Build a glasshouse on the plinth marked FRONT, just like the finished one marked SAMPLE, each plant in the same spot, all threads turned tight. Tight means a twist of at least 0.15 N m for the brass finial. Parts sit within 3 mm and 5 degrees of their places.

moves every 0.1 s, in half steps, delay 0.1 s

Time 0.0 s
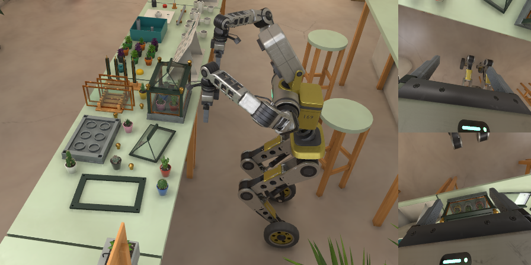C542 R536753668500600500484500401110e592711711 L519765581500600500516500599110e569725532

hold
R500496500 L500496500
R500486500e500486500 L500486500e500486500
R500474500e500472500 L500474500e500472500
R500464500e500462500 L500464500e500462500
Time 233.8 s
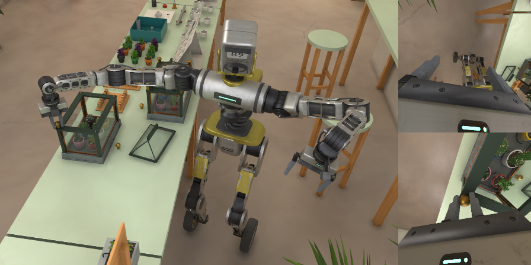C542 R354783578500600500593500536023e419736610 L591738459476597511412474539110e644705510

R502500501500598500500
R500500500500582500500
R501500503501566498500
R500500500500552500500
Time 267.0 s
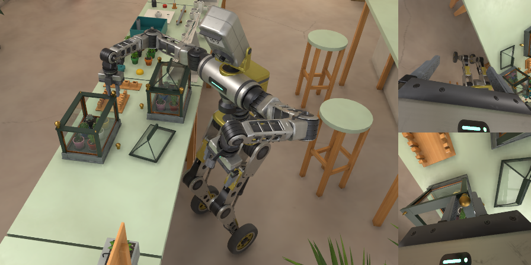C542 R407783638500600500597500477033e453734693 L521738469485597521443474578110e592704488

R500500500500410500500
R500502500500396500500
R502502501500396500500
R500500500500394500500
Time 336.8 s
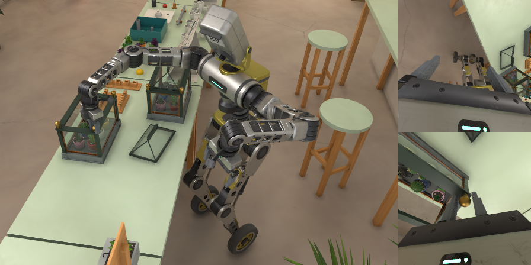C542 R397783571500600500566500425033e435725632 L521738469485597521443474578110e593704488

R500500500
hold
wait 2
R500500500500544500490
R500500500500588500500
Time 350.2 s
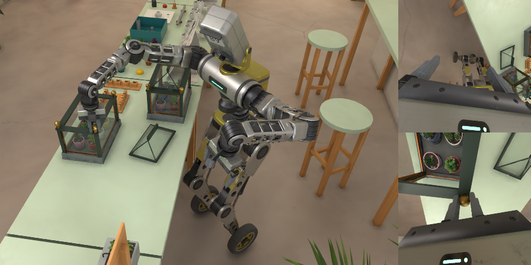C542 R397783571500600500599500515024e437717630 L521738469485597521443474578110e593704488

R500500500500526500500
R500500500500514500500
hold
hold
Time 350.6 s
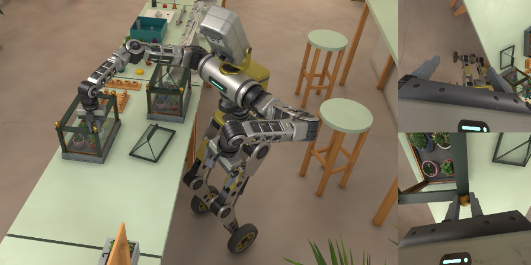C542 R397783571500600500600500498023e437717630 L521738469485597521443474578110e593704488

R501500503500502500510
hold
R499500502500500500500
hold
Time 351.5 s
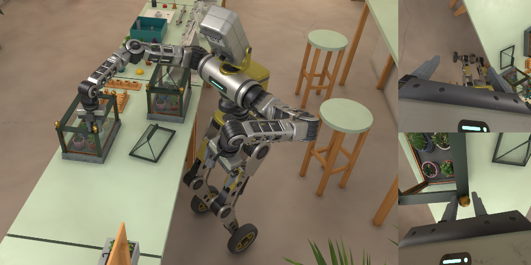C542 R397783571500600500600500498033e437717630 L521738469485597521443474578110e593704488

R500500500500426500500
R500500500500414500500
R500500500500412500500
R499500502500412500500
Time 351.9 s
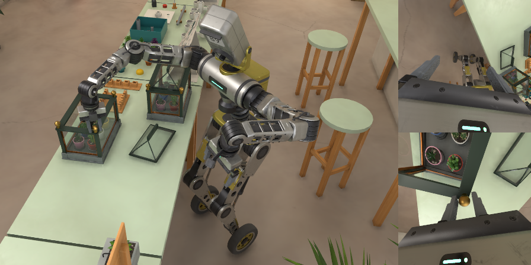C542 R397783571500600500591500541033e437718630 L521738469485597521443474578110e593704488

R500500500500412500500
R500500500500412500500
R500500500500412500500
R500500500502412501500
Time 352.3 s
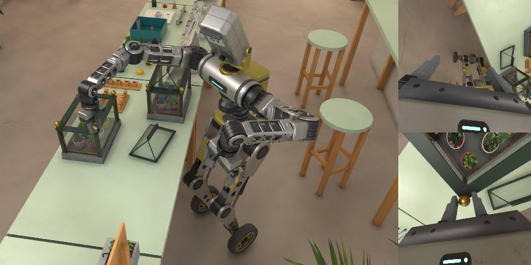C542 R397783571500600500546500589033e436719631 L521738469485597521443474578110e593704488

R500500500500418500500
R500500500500448500500
hold
R500500500500498500500
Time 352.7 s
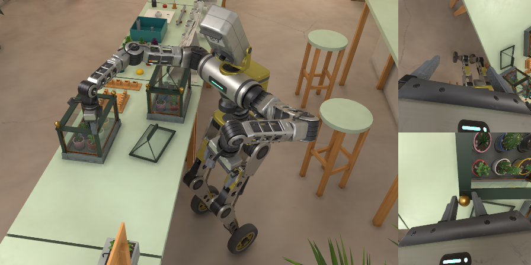C542 R397783571500600500493500600033e436721631 L521738469485597521443474578110e593704488

R500500500500500500482
hold
hold
hold
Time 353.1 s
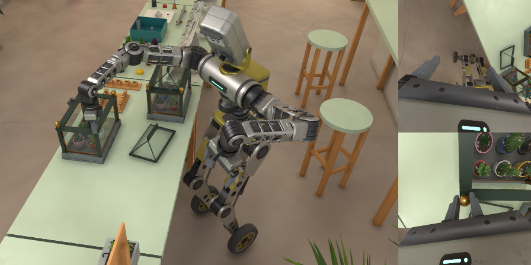C542 R397783571500600500491500600023e436721631 L521738469485597521443474578110e593704488

R500500500
R500500500500500500492
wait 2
R499500502500542500500e502490497
R499500502500584500500
R499500502500602500500
R499500502500604500500
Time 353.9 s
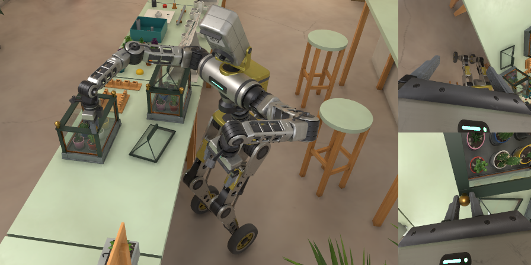C542 R397783571500600500521500598024e436719631 L521738469485597521443474578110e593704488

R500500500500602500500
R500500500500600500500
R500500500500590500500
R500500500500580500500
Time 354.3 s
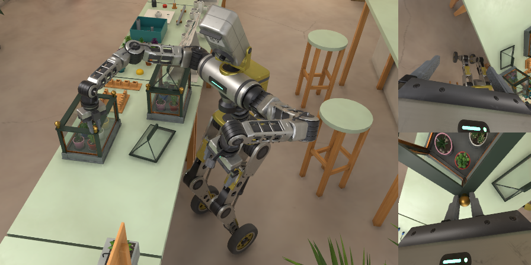C542 R396783571499600500582501557024e437718630 L521738469485597521443474578110e592704488

R500500500500566500500
R500500500500552500500
R500500500500538500500
R500500500500528500500
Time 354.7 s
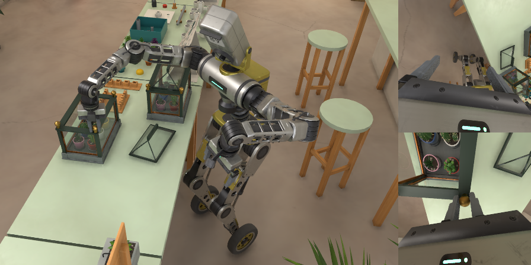C542 R397783571499600500599501511023e437717630 L521738469485597521443474578110e592704488

R500500500500516500500
hold
hold
R499500502500500500510
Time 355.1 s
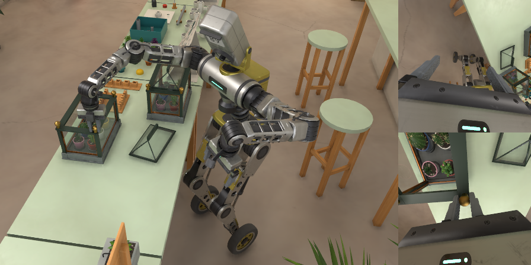C542 R396783571499600500600501498023e437717630 L521738469485597521443474578110e592704488

hold
hold
hold
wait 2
R500490500
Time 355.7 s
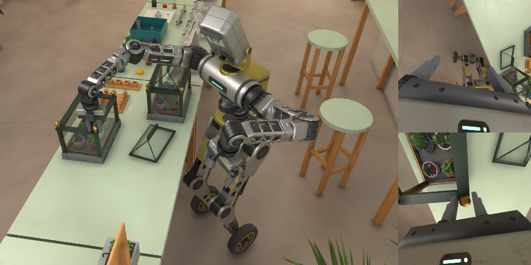C542 R396783571499600500600501498033e437717630 L521738469485597521443474578110e592704488

R501478498
R503454499
R505438503499496497500
R514440508499480497500
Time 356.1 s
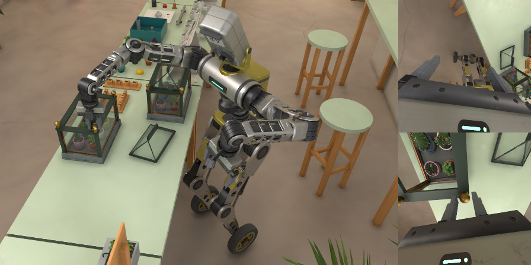C542 R397777571499600500600501498033e437715630 L521738469485597521443474578110e592704488

R528456516500462500500e504468530
R546488524500438500500e501476551
R560516532500418500500
R567534536500408500500
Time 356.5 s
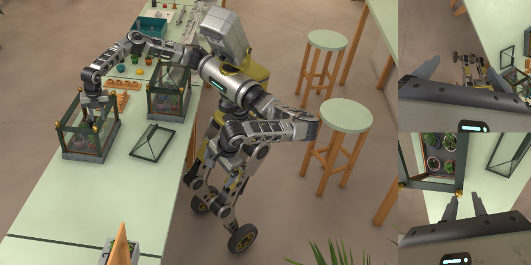C542 R403769574500600500596500526033e438709637 L521738469485597521443474578110e592704488

R572542539500402500500
R574546540500400500500
R574546540501400498500
R573546537501400498500e502516545
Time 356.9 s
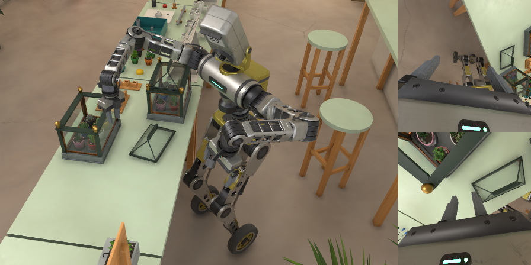C542 R418777582499600499554501584033e437712652 L521738469485597521443474578110e593704488

R573546537501400498500
R574546540500402500500
R573546541500402500500
R572546539501400498500e503520531
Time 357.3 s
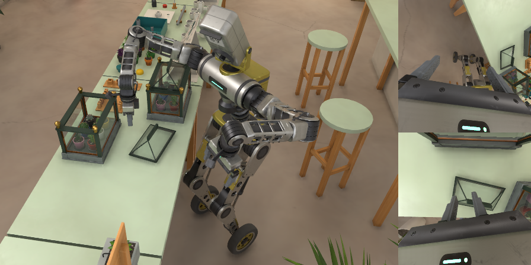C542 R435787591500600500481500598033e438716661 L521738469485597521443474578110e592704488

R572544539501402498500e504514521
R565540535500410500500
R557534530500424500500
R541524521501446498500
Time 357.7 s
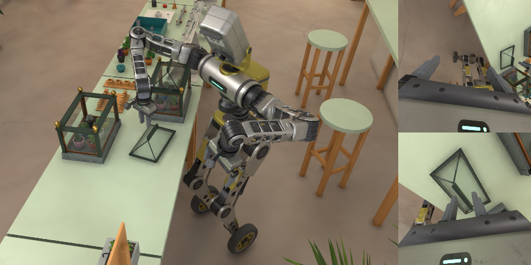C542 R450797599500600500420500561033e439720667 L521738469485597521443474578110e592704488

R523514513501468498500
R510508506500486500500
R503502502500496500500
hold
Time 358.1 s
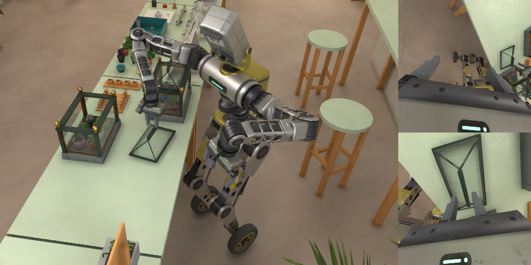C542 R456801602500600500407500536033e439722668 L521738469485597521443474578110e593704488

hold
hold
R500508500
R499518502
R499532502
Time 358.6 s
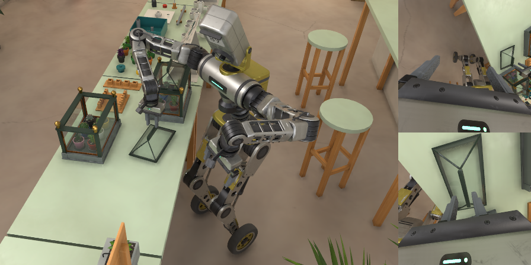C542 R456801602500600500407500536033e439722668 L521738469485597521443474578110e593704488

R499544502
R500546500
R500540500
R500528500
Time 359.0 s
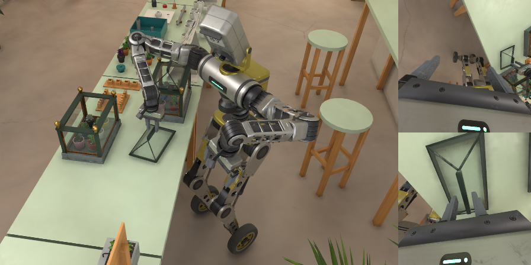C542 R456810602500600500406500535033e438726666 L521738469485597521443474578110e593704488

R500514500e499516502
R500506500e501516507
Re501506503
hold
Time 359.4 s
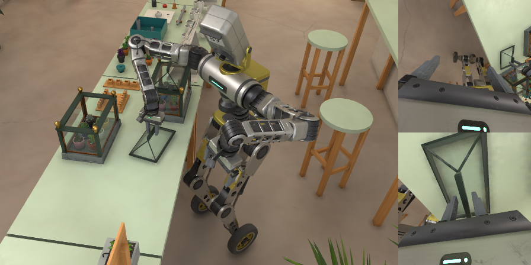C542 R456814602500600500407500536033e437729666 L521738470485597521443474578110e593704488

hold
hold
R500500500500500500467
hold
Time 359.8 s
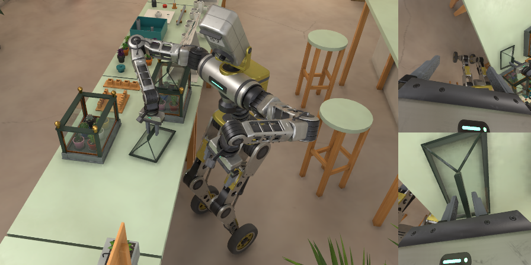C542 R456814603500600500407500536033e437729666 L521738469485597521443474578110e593704488

hold
hold
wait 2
R500492500
R500480500
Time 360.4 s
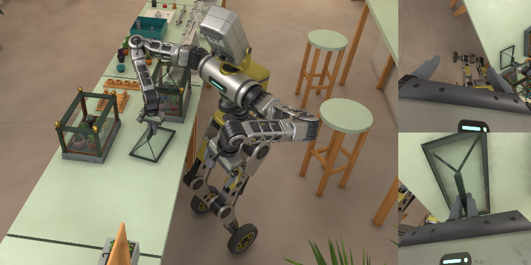C542 R456814603500600500407500536012e437729666 L521738469485597521443474578110e593704488

R494460499
R488442500
R475424500
R463410500500498500500
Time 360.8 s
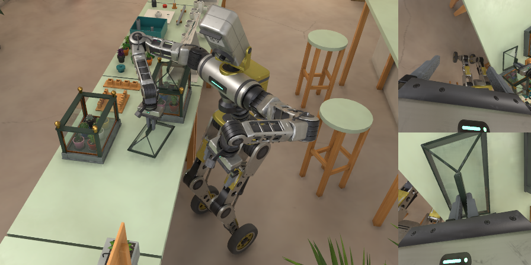C542 R454804603500600500407500536012e438726668 L521738469485597521443474578110e593704488

R453402501500496500500
R448400503500496500500e516464525
R445398504499496502500
R444398505499496502500
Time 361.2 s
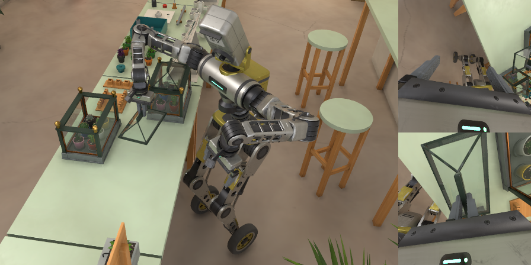C542 R444783603501600500406501533012e442720674 L521738470485597521443474578110e593704488

R442400504500496500500
R436404503500496500500
R429414504499494502500
R419426505499494502500
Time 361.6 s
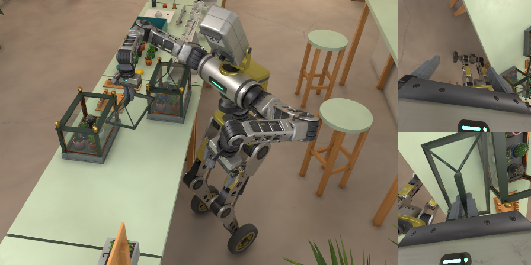C542 R430761604501600500404501529012e443714675 L521738469485597521443474578110e592704488

R407444505502494501500e495476472
R399462505502492501500e492480466
R391478505499492502500e489488459
R386490507499492502500
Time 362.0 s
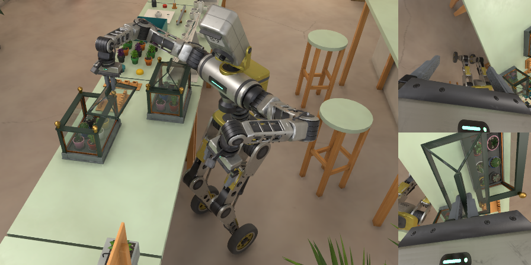C542 R410751606501600500403501524012e442710669 L521738469485597521443474578110e593704488

R388498508501492503500
R398508507501492503500
R419520505501494503500
R445530504
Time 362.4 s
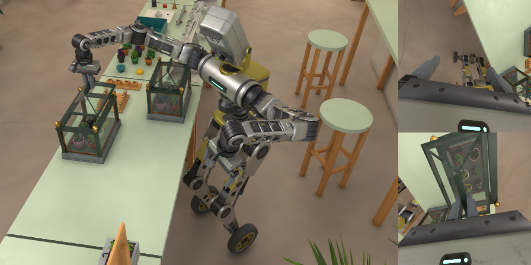C542 R387751607501600500402501518012e439710657 L521738469485597521443474578110e593704488

R471532502
R488526500
R497514501500500500500
hold
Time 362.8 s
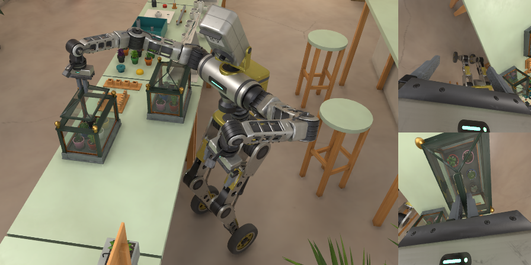C542 R381757608500600500401500517012e437713652 L521738469485597521443474578110e593704488

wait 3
R500500500500498500500
R500504500
R502508501501498503500
R502508501
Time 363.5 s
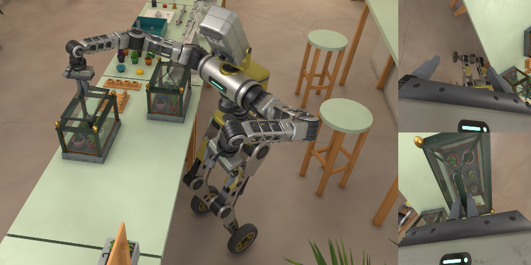C542 R381758608501600500401501516012e437713652 L521738469485597521443474578110e593704488

R502508501
R500508500
R500508500
R500508500
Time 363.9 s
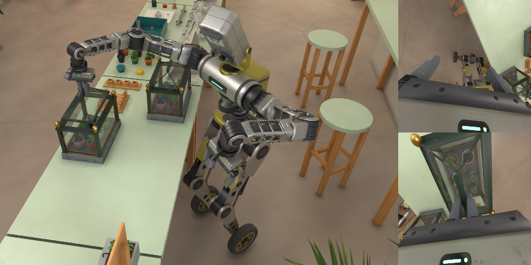C542 R381761608499600500401499515012e437714653 L521738469485597521443474578110e593704488

R501510498
R502510501
R502508501
R500508500
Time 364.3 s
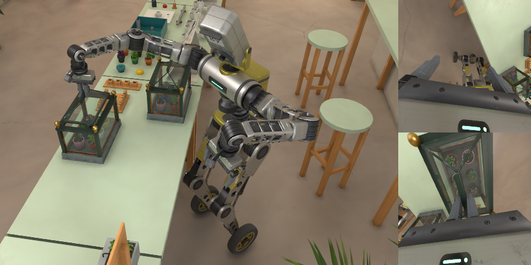C542 R381763608499600500401499515012e437715653 L521738469485597521443474578110e593704488

R500508500
R500508500
R500508500
R501508498
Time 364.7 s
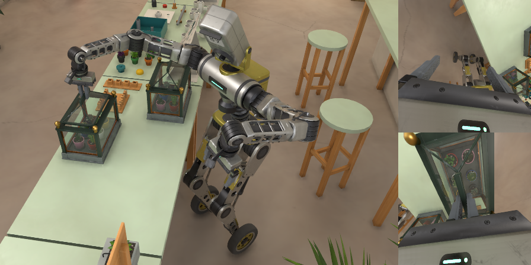C542 R381766608499600500401499515012e436716654 L521738469485597521443474578110e593704488

R502510501
R502510501
R500508500
R500506500
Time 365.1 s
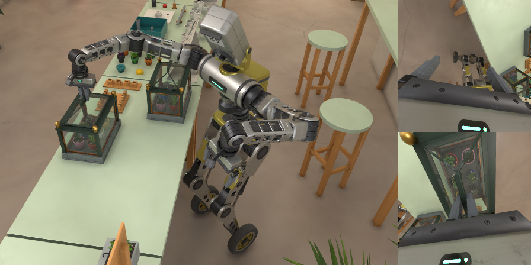C542 R381768608499600500401499516012e436717654 L521738469485597521443474578110e593704488

R500504500
hold
hold
R500498500500500500500
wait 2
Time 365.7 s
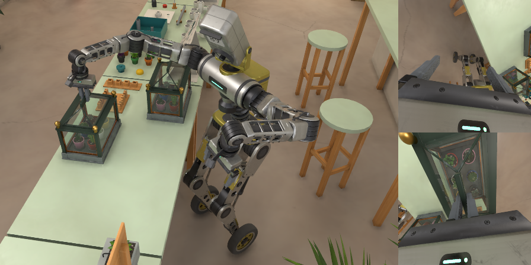C542 R381769608500600500401500515012e436718654 L521738469485597521443474578110e593704488

hold
R500500500500500500516
hold
hold
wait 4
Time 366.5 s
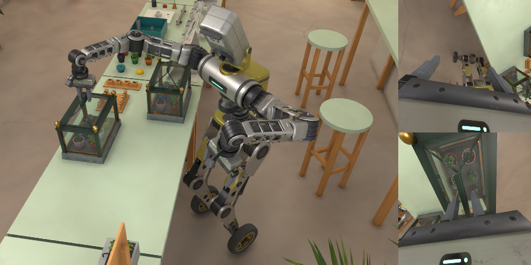C542 R381769608500600500401500515028e436718654 L521738469485597521443474578110e593704488

R500496500
R500490500
R500472500
R500454500
R505440503
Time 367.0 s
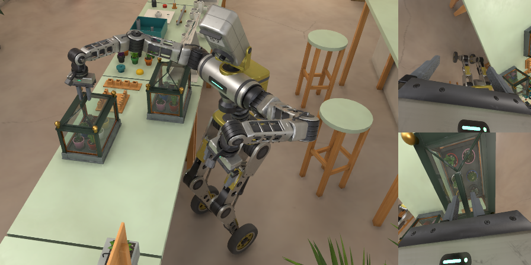C542 R381766608500600500401500516028e436717654 L521738469485597521443474578110e593704488

R509436508
R524442518
R543452529
R562464544
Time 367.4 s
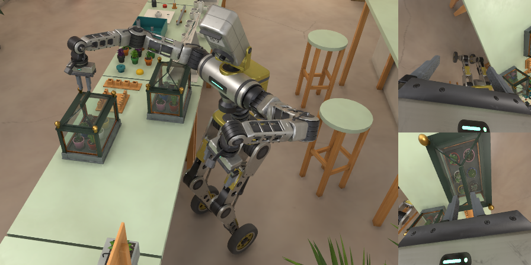C542 R384753610500600500401500515028e438712655 L521738469485597521443474578110e593704488

R575474554
R582478558
R586478560
R580482554e535514572
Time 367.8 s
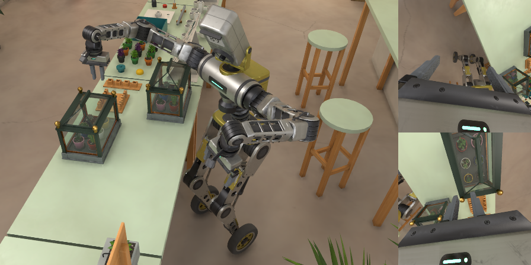C542 R399746620499600500401499515028e443712674 L521738470485597521443474578110e592704488

R569484548
R551488536501500498500
R531494522
R516498509
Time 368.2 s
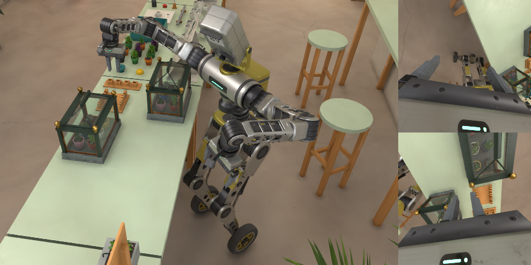C542 R414742631499600500401499515028e450716687 L521738470485597521443474578110e593704488

R505498503
hold
hold
hold
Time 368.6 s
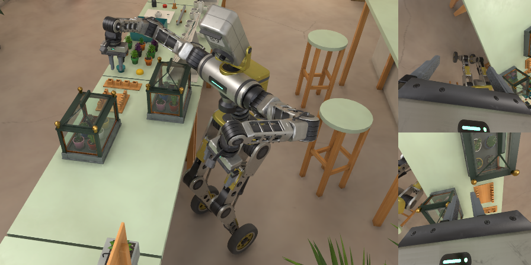C542 R416742632500600500401499515028e451716688 L521738469485597521443474578110e593704488

R500502500
hold
hold
hold
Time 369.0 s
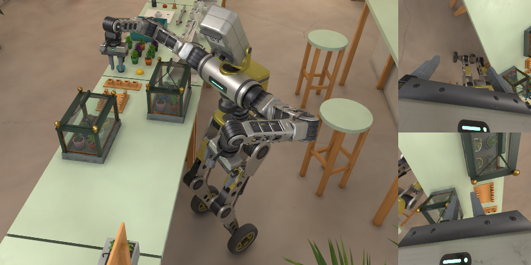C542 R416742632500600500401500515028e451716688 L521738469485597521443474578110e593704488

hold
hold
hold
hold
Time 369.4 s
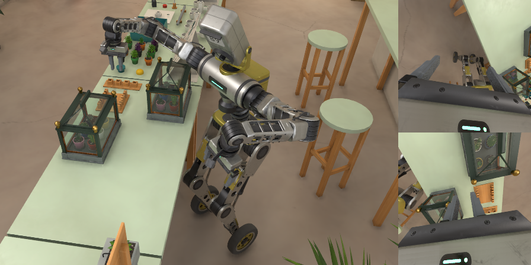C542 R416742632500600500401500515028e451716688 L521738469485597521443474578110e593704488

done
